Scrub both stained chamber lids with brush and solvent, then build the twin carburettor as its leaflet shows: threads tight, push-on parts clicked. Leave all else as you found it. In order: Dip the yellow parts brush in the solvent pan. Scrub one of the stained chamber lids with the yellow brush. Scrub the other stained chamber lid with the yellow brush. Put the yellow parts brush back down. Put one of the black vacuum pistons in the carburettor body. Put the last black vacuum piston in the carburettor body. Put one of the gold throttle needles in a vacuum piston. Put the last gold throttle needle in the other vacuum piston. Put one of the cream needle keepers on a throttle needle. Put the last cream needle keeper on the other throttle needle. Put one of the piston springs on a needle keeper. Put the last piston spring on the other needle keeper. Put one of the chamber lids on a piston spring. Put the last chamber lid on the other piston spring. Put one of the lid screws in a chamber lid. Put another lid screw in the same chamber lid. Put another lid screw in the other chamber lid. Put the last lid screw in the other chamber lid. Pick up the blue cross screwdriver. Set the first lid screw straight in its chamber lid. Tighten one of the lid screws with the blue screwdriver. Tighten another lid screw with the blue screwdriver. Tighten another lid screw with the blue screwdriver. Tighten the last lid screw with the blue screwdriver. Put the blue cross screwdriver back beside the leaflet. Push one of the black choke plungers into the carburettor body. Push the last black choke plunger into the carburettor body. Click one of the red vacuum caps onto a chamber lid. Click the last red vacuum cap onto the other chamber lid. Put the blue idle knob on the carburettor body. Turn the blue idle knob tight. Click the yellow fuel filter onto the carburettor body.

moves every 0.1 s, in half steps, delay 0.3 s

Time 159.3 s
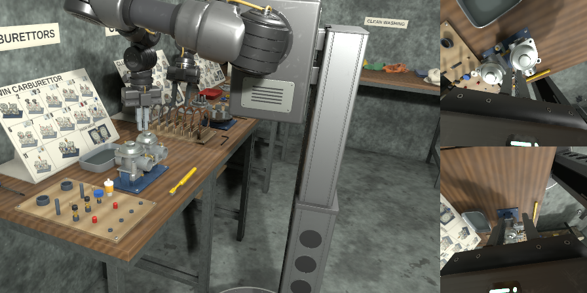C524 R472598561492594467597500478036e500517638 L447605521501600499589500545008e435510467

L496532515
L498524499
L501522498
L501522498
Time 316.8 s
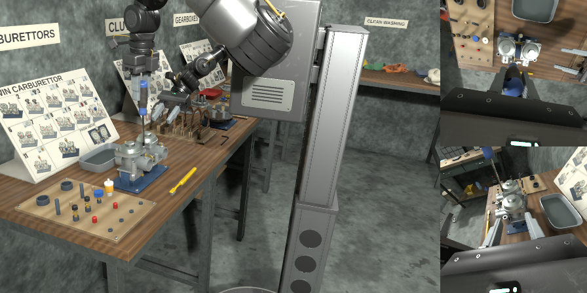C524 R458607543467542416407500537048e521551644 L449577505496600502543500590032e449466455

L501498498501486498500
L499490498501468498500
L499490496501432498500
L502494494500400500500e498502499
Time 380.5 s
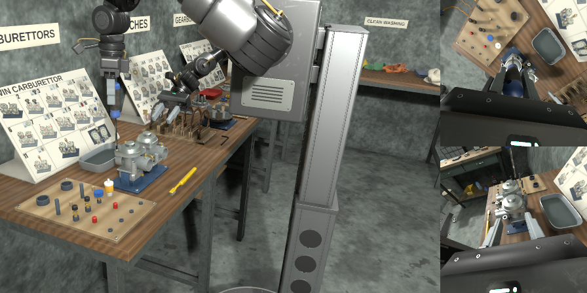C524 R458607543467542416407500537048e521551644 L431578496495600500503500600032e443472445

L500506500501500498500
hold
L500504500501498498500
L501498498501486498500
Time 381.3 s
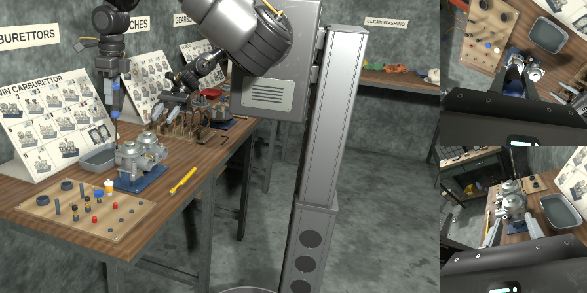C524 R457607543467542416407500537048e521551644 L431578496496600500505500600032e443471445

L504500495500382500500
L506500495500382500500
L505500497500384500500
L505500497500384500500e491514495
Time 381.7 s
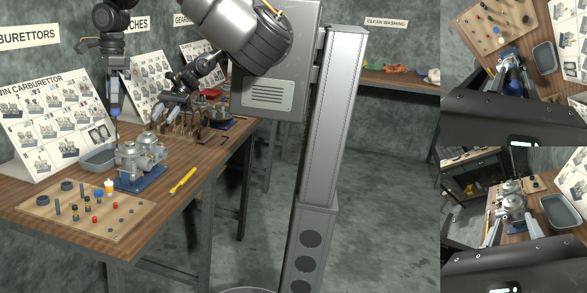C524 R458607543467542416407500537048e521551644 L431577495497600497434500575032e441474444

L507500498500384500500
L506498500500384500500
L506500502500384500500
L505500504500382500500e488520490
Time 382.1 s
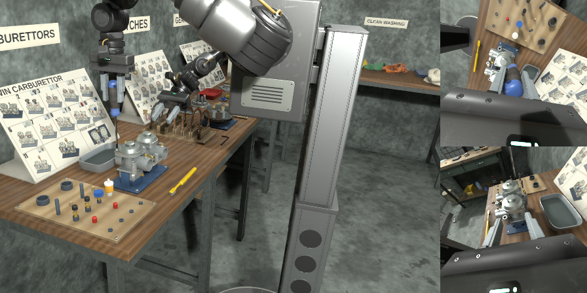C524 R457607543467542416407500537048e521551644 L432577494500600496400500499032e439478443

L505500504500382500500
L505500504500382500500
L503500505500382500500e489520486
L501500504500382500500
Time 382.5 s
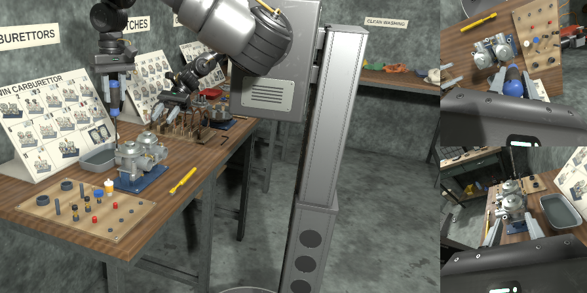C524 R457607543467542416407500537048e521551644 L433577495503600497435500424032e436482440

L500498506500382500500
L500500506500382500500e492518491
L498500506500384500500
L497500503500384500500
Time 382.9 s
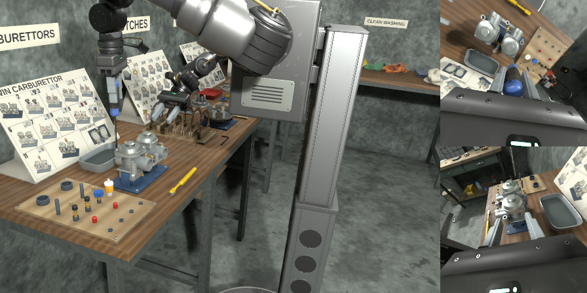C524 R458607543467542416407500537048e521551644 L434577496504600501515500401032e434487437

L497500503500384500500e501498498
L495500503500382500500e504488499
L496498501501390498500
L498502501501430498500
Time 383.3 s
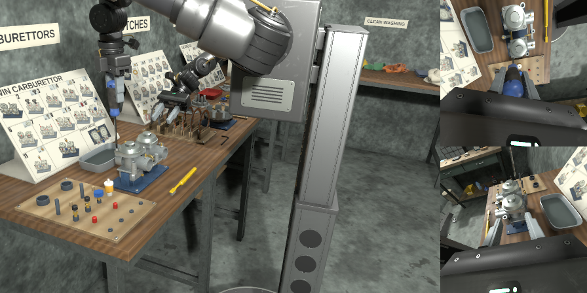C524 R457607543467542416407500537048e521551644 L433577497502600504584500446032e433489436

L498506499500474500500
L500510500
L500510500
L502506501
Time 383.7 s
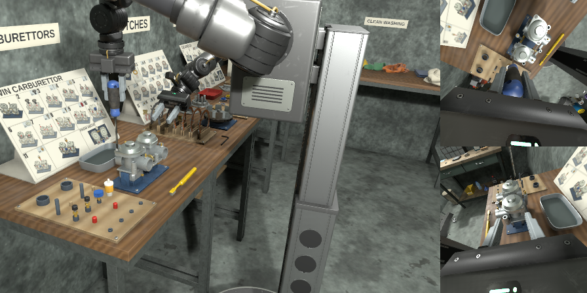C524 R458607543467542416407500537048e521551644 L432578498500600505600500496032e433490436

hold
hold
L500506500501500498500
L501506498501508498500
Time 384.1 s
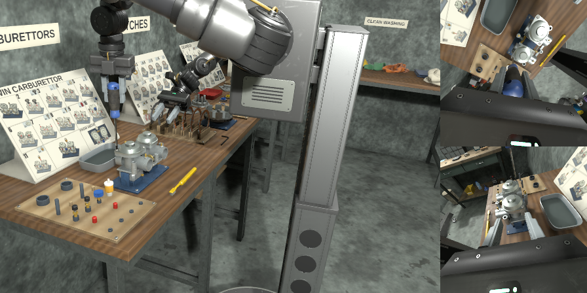C524 R458607543467542416407500537048e521551644 L433578498499600504600501496032e432490436

L502506499501548498500
L505508497501594498500e503490503
L507508498500618500500e506484508
L506508495500622500500e506486508
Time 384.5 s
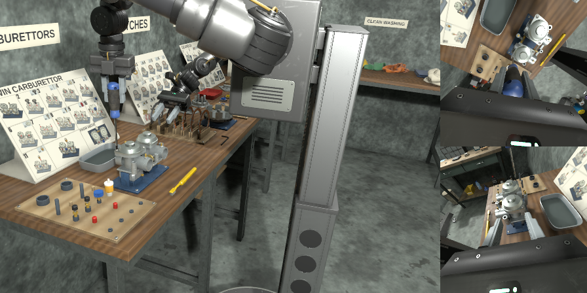C524 R458607543467542416407500537048e521551644 L433578497500600504599500483032e432490436

L504508495500622500500e507486510
L504508495501622498500e509484513
L502508494500622500500
L502508494500622500500
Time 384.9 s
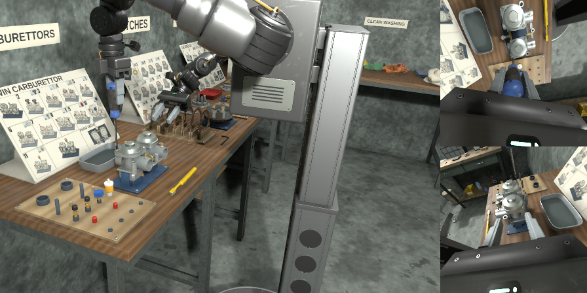C524 R458607543467542416407500537048e521551644 L434578497503600502552500414032e434486438

L500508494501622498500
L498508493501622498500e510482515
L497508495501622498500e512480516
L495508494500624500500e512480516
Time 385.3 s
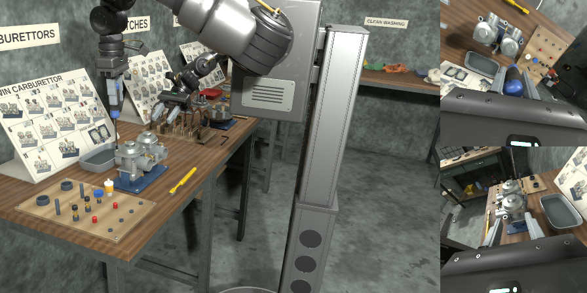C524 R458607543467542416407500537048e521551644 L434578496504600498467500405032e436482440

L495508496500624500500e512482516
L494508498501624498500e513484514
L494510500501622498500e513484514
L496510501501622498500
